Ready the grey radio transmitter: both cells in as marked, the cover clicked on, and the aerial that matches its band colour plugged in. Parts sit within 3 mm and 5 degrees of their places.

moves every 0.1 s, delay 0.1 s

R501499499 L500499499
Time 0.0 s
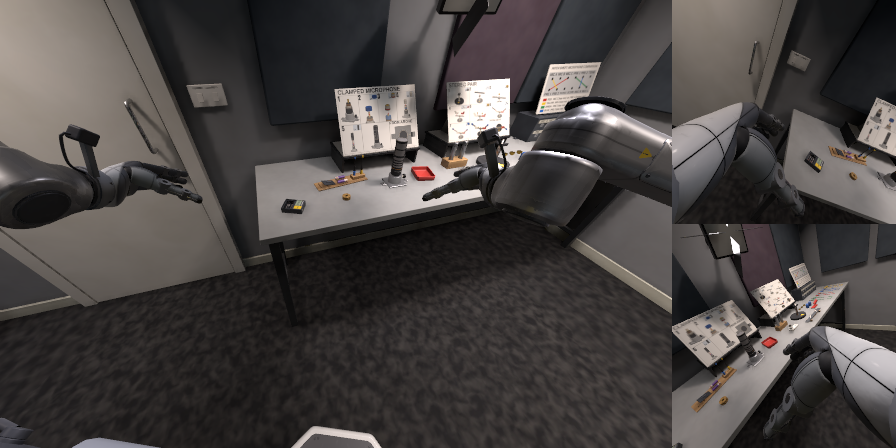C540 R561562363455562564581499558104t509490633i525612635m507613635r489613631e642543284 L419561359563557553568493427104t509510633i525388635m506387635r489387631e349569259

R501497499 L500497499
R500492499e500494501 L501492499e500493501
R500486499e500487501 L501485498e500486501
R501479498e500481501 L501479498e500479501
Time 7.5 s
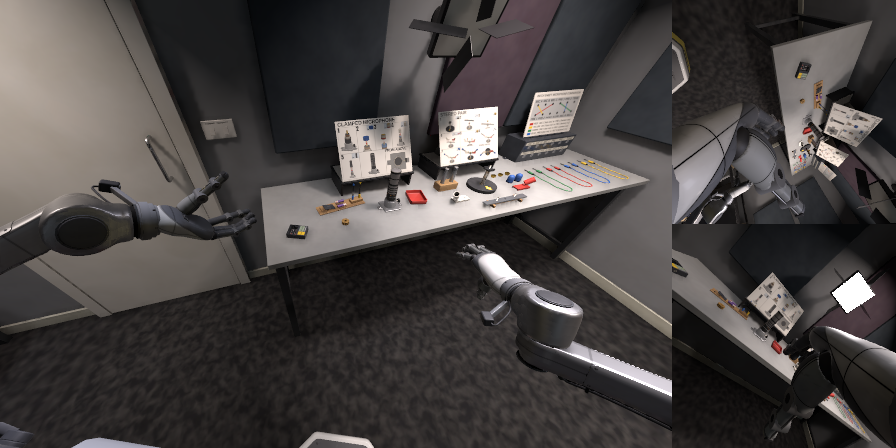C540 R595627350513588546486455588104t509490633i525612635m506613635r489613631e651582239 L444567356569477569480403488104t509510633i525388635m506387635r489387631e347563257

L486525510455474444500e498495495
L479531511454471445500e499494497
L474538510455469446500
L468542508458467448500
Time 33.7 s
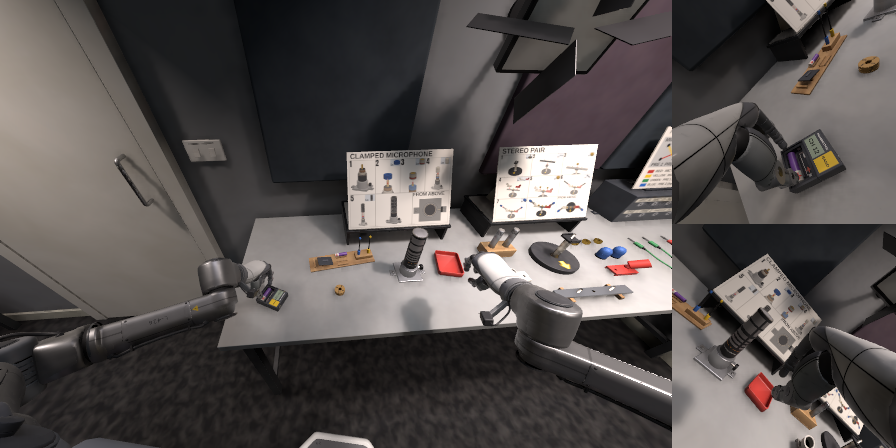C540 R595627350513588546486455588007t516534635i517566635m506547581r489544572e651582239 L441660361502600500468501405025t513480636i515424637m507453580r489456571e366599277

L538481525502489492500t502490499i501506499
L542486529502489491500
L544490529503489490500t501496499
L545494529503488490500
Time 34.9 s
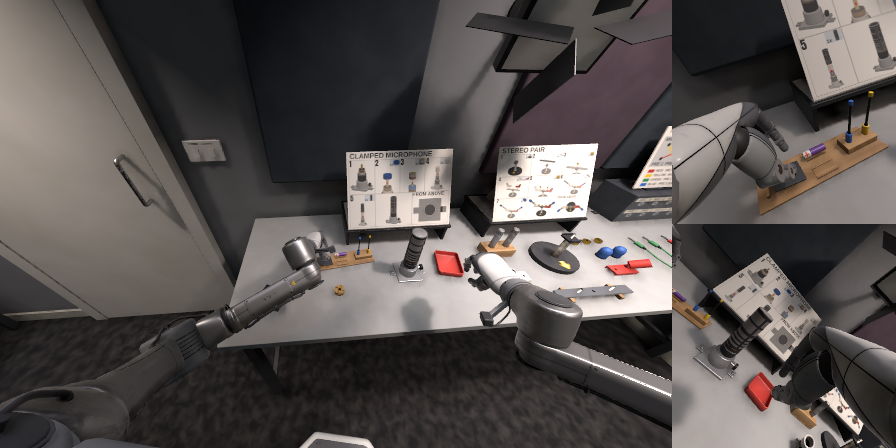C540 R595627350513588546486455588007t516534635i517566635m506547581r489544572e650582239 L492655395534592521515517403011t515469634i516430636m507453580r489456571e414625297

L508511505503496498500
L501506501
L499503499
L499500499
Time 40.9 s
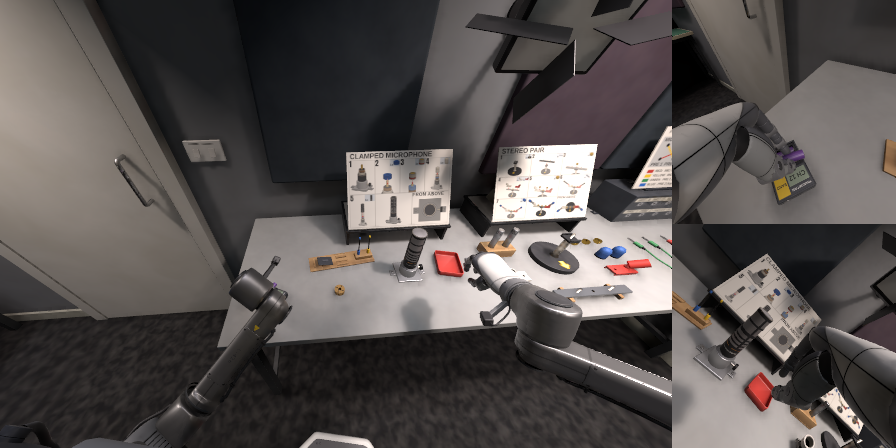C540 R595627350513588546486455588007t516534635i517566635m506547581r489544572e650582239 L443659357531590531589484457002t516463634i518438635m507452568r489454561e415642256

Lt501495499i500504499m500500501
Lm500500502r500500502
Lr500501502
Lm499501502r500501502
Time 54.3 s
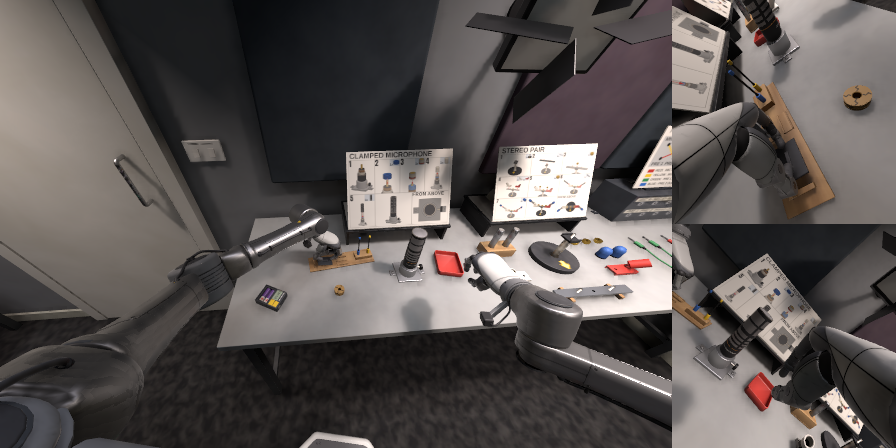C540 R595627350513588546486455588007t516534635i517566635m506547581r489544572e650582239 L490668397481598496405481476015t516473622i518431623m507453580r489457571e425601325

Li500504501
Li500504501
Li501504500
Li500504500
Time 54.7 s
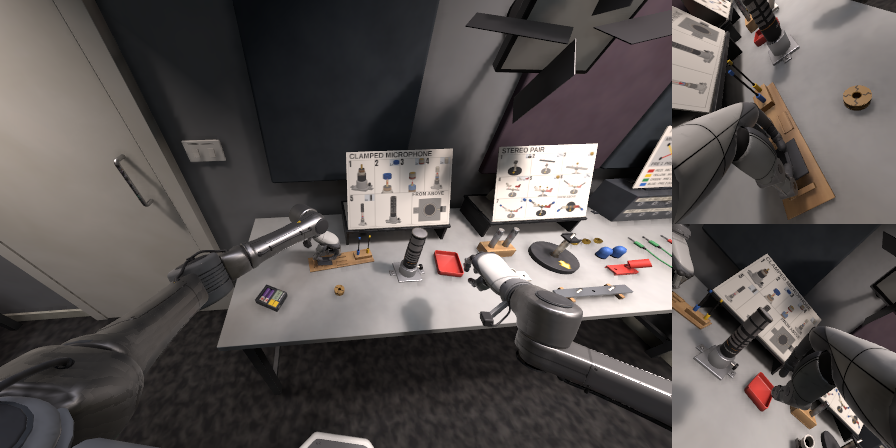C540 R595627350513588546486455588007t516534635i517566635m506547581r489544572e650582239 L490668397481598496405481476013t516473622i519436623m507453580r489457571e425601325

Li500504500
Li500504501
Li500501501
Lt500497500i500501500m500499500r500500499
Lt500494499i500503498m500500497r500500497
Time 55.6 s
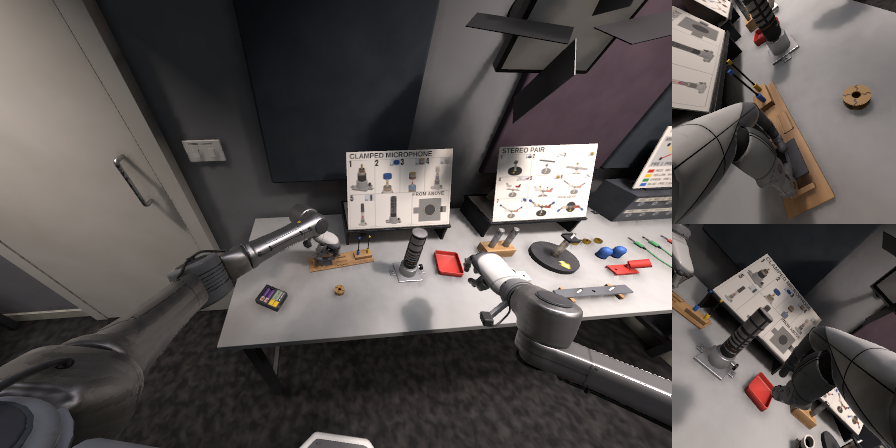C540 R595627350513588546486455588007t516534635i517566635m506547581r489544572e650582239 L490668397481598496405481476010t516473622i519439623m507453576r489457568e425601325

hold
Lm500500497r500499497
L498501499
L498500499m500499497r500499498
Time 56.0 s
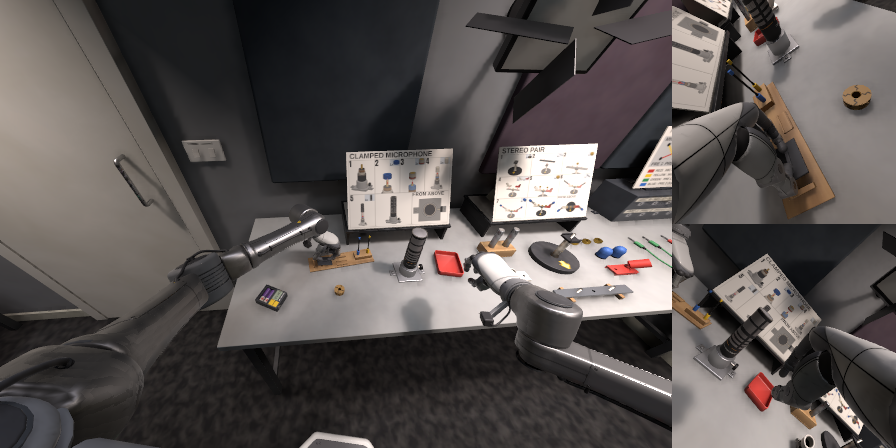C540 R595627350513588546486455588007t516534635i517566635m506547581r489544572e650582239 L490668397481598496405481476011t516473622i519439623m507453572r489456564e425601325

L498497498
L498494498i501504499r500499499
L498491498
L498489499500498499500
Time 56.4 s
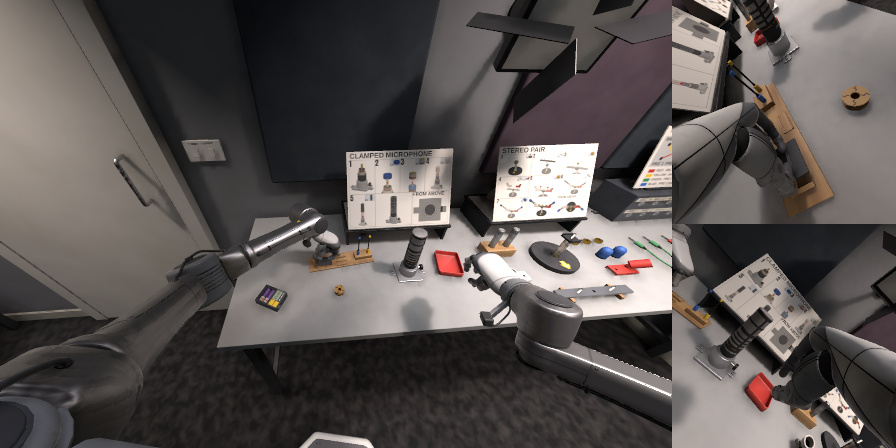C540 R595627349513588546486455588007t516534635i517566635m506547581r489544572e650582238 L489667396481598496405480476010t516472622i519439623m507452570r489455562e425600324

L495486496500496499500
L490483492501493499500
L482481487501489498500
L474482481501486497500
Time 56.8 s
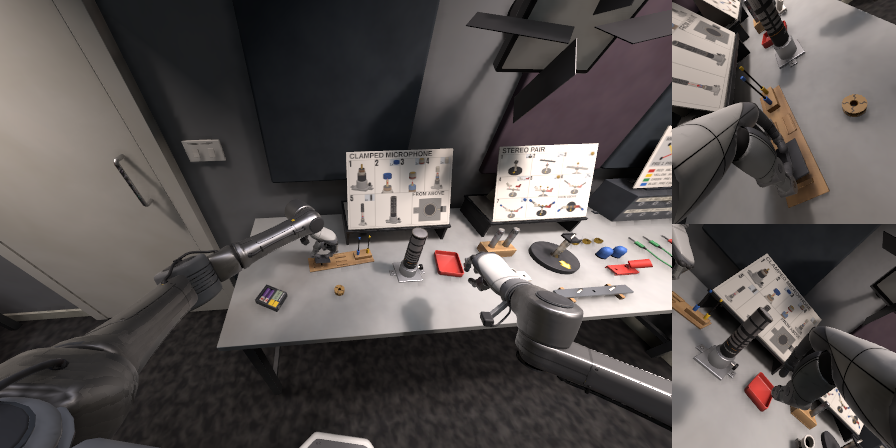C540 R595627349513588546486455588007t516534635i517566635m506547581r489544572e650582238 L487661394482598495407482469010t516472622i519439623m507452570r489454562e419600323

L468484476501484496500
L464487473501482496500
L462490471501482496500
L462493471501482497500
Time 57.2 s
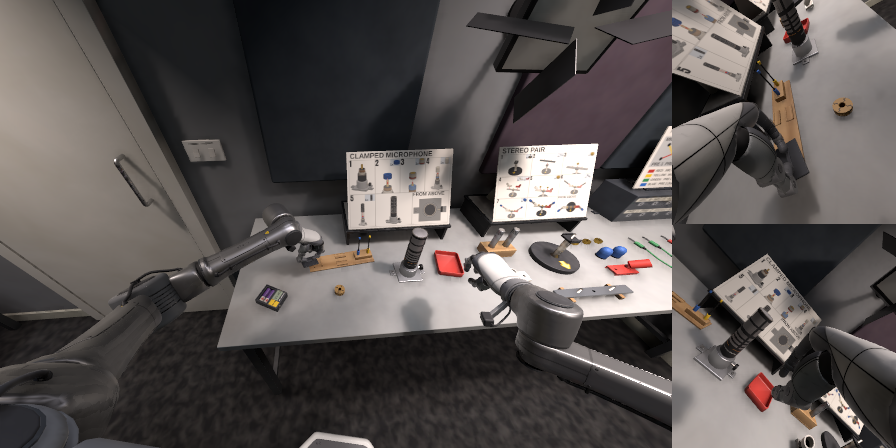C540 R595627349513588546485455588007t516534635i517566635m506547581r489544572e650582238 L475655385489599494416487447010t516472622i519439623m507452570r489454562e402604313

L461495471502481497500
L461497471502481497500
L461500470502482497500
L462502470502482497500
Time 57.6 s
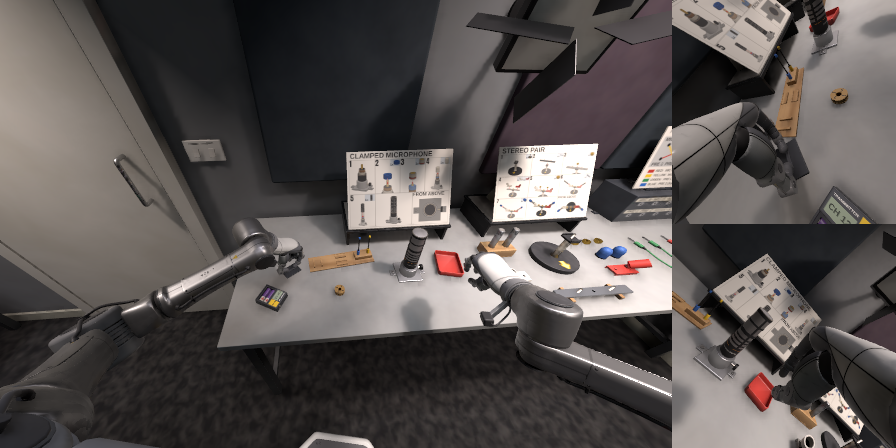C540 R595627350513588546486455588007t516534635i517566635m506547581r489544572e650582239 L459653373495600495432493427010t516472622i519439623m507452570r489454562e387609296

L464506471502482498500
L466509473503483499500
L471512477502485499500
L478514483502488499500
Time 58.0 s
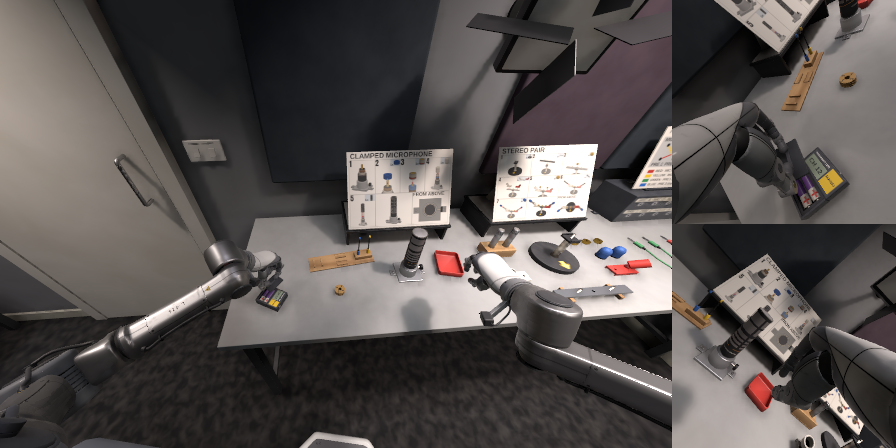C540 R595627350513588546485455588007t516534635i517566635m506547581r489544572e651582239 L445655362499600499452498412010t516472622i519439623m507452570r489454562e377613277

L486514490501491499500
L493510494501495500500
L498505497
L500502499500499501500
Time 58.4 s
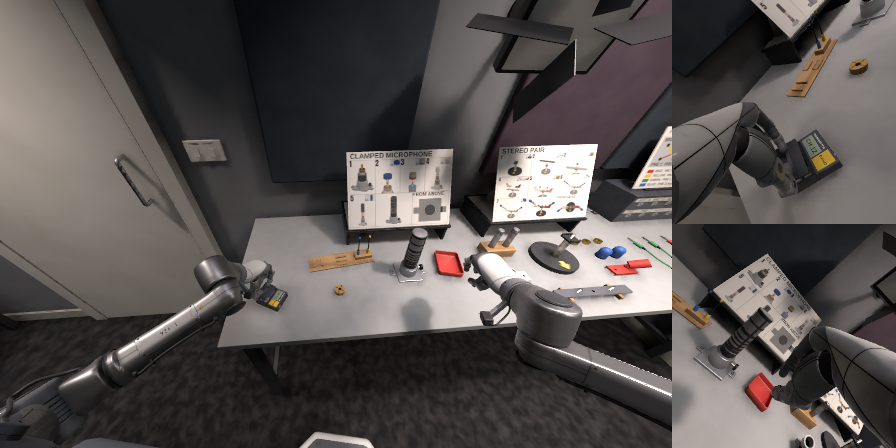C540 R595627350513588546486455588007t516534635i517566635m506547581r489544572e651582239 L441660359500600500462500408010t516472622i519439623m507452570r489454562e377617266

hold
hold
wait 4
L499500499500500499500
L498502500500499498500
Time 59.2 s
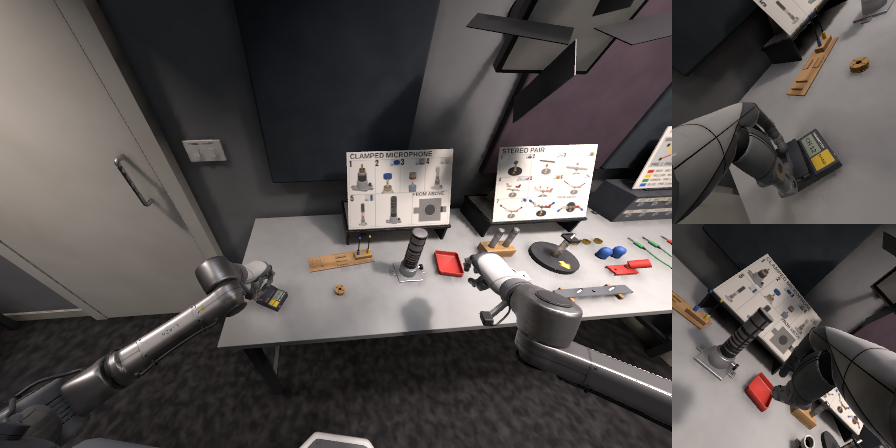C540 R595627350513588546486455588007t516534635i517566635m506547581r489544572e650582239 L441661359500600500462500407010t516472622i519439623m507452570r489454562e377618266

L498505501499497497500
L498507501499496497500
L499508500499497497500
L499508499500498498500
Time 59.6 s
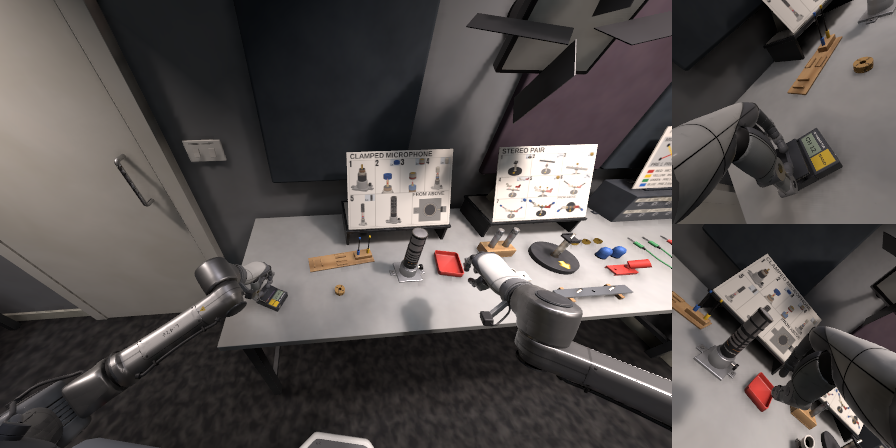C540 R595627350513588546486455588007t516534635i517566635m506547581r489544572e651582239 L440663359503600499465500406010t516472622i519439623m507452570r489454562e378619265

L499507499t501495500i501505498
L500506499
L500507499
L500509499
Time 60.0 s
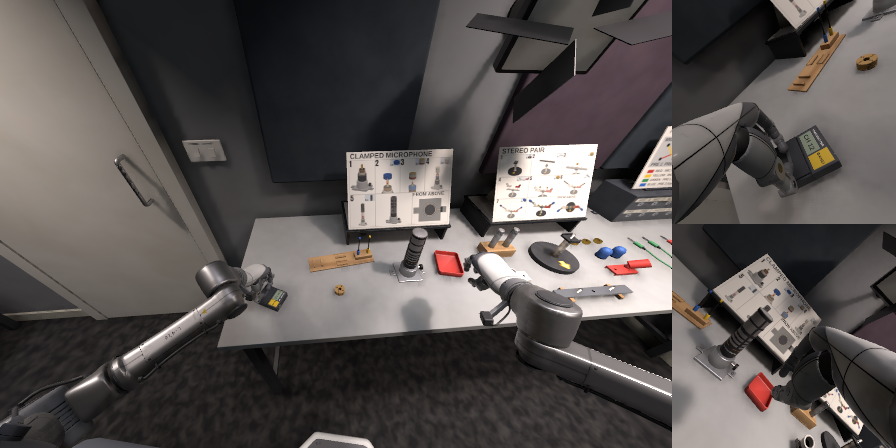C540 R595627350513588546486455588007t516534635i517566635m506547581r489544572e650582239 L440665360505600499467501406010t516472622i520440623m507452570r489454562e379620264

L500511499
L499513498
L499514498
L499514498
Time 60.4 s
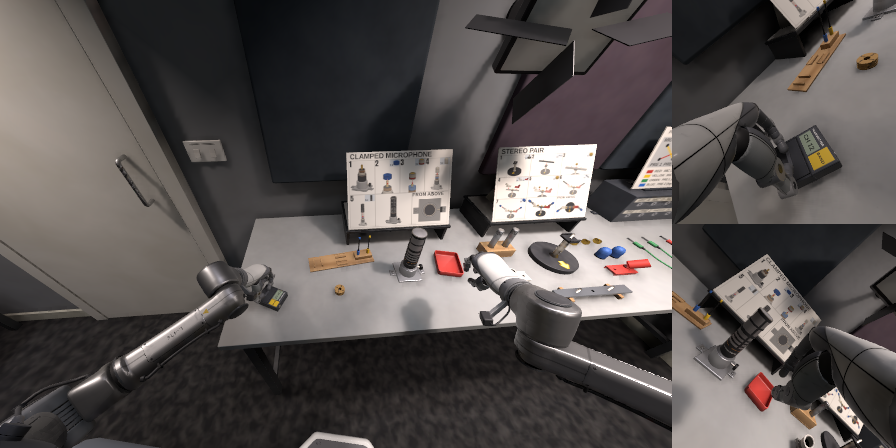C540 R595627350513587547486455588007t516534635i517566635m506547581r489544572e650582240 L440666361505600499467501406011t516473621i520440622m507452570r489454562e379620265

hold
hold
hold
R497499502500499499500 L499511498t500497500i500502500
R494500503499498498500 L499508498t500499500i500501500
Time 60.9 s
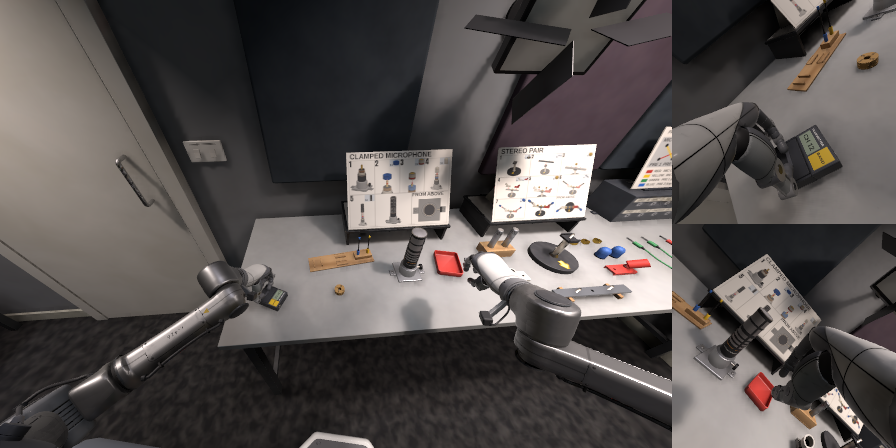C540 R595627351513588547486455588007t516534635i517566635m506547581r489544572e650583240 L440666361505600499467501406011t516473621i520440622m507452570r489454562e379621266

R488501505499497496500 L499502498t500501500i500499500
R481501507499495494500 L499494498
R473501508498492491500 L498486498499500497500t500501501i500498501
R468501509498490489500 L498481499498501494500t499503501i499494501m500500503r500501502
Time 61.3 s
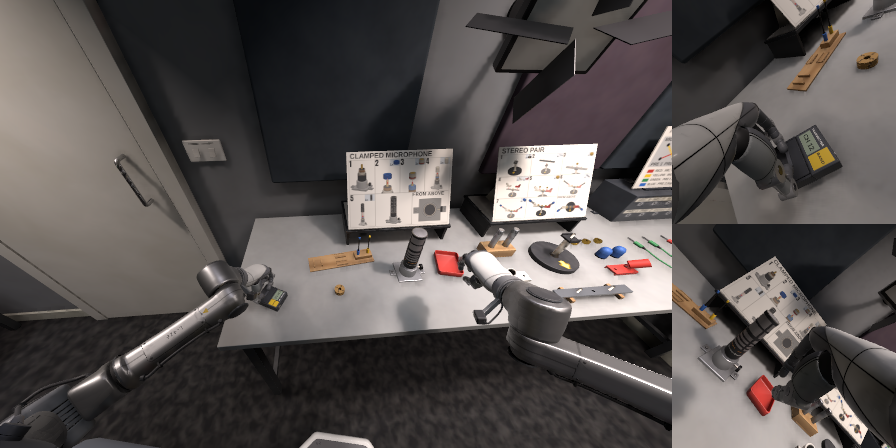C540 R591628352516587546479457588007t516534635i517566635m506547581r489544572e649584243 L440666360505600498467500406012t516474621i520440621m507452570r489454562e379620265

R463502510499488487500 L497485498497502490500t499507501i498487501m500501506r500501505
R461503511499487486500e486508539 L495490498495502486500t498509504i497483501m500500506r500501506
R461503511500487486500e485506539 L494494498494502484500t498510507i498484501m499500506r500501506
R462503512501487486500 L493494498494502484500t497511510i498487505
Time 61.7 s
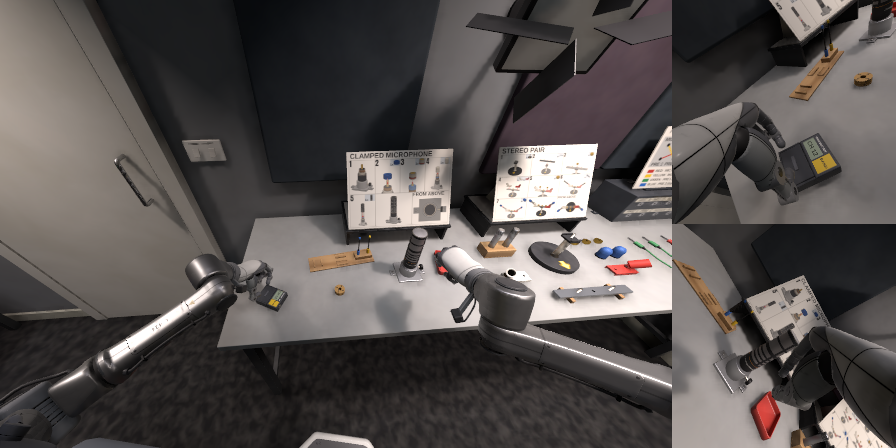C540 R577629356524585548458465584007t516534635i517566635m506547581r489544572e645588257 L440660359518598494465500406025t514481623i518427623m507453575r489456567e374615265

R464504512502487487500 L495496497495502486500t497511508i499490507m500500503
R465505512503487487500 L496496498496501489500t498511504i500491509r500500501
R466505512503487487500 L497498498497500493500t498509501i500493507r500500501
R467505514504487488500e482504529 L499499499498500496500t498509500i500490504
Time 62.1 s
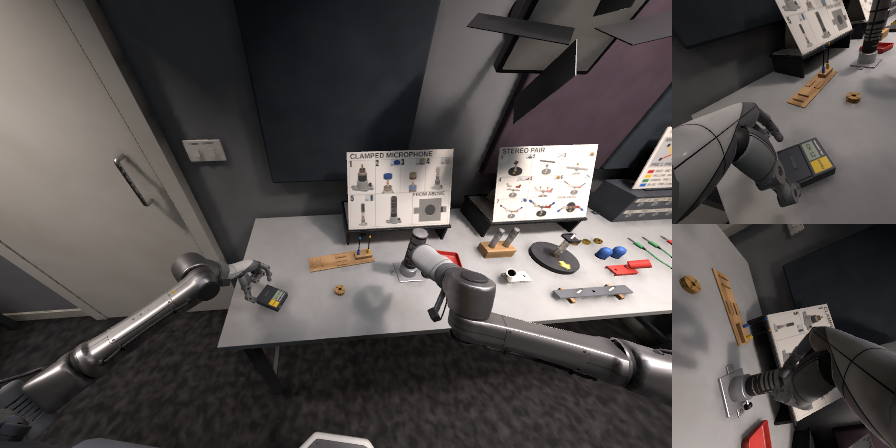C540 R562631362531578555438473573007t516534635i517566635m506547581r489544572e638591271 L439658358536592486463500407048t511495633i516410631m507453580r489456570e370610264

R469505516505486489500e483502527 L500500499
R471506517506486489500e483502524 Lt500502500
R473507518506486489500 Lt500499500
R474507519507486489500 Lt500498500
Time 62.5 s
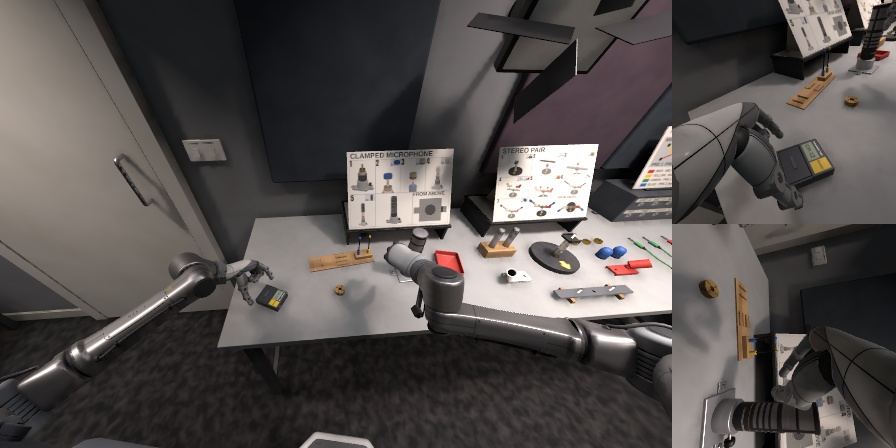C540 R549633369532568566421481558007t516534635i517566635m506547581r489544572e630593282 L438658358539591484463500407061t510504634i516400635m507453580r489456571e369610264

R477508521508486490500 Lt500497500
R480508523508486491500
R484509525508486491500 Lt500497500
R488509526509485492500
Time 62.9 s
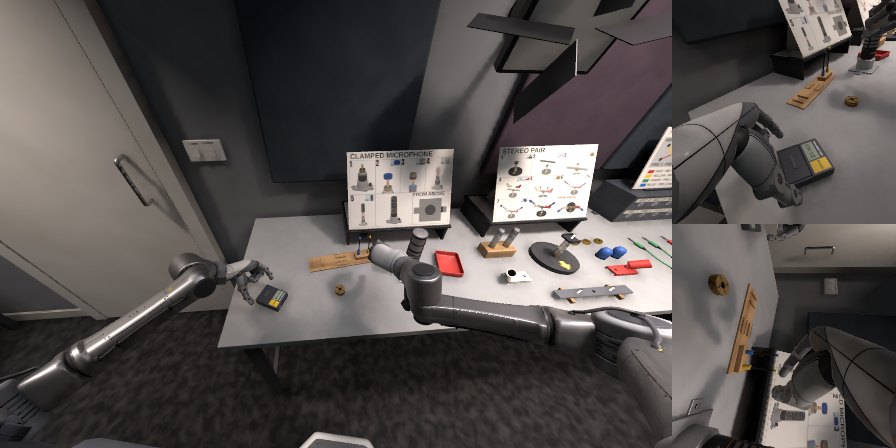C540 R539636379528555579409489540007t516534635i517566635m506547581r489544572e624595289 L438658358539591484463500407058t510500634i516400635m507453580r489456571e369610264

R492509526509486493500
R496509526509487493500e489511502
R499508523508488495500e489514499
R502507518507490496500
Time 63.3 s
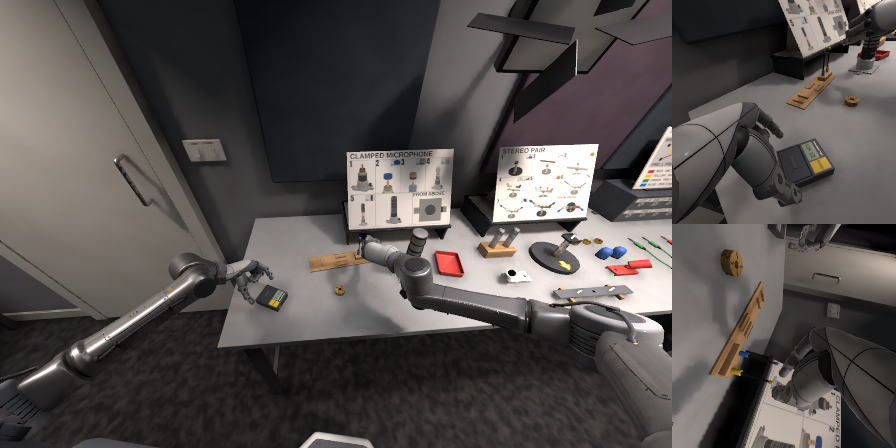C540 R534639391517542589402497521007t516534635i517566635m506547581r489544572e618597292 L438658358539591484463500407056t511498634i516400635m507453580r489456571e369610264

R503505512505493498500
R503502506503496499500
R502500502
hold
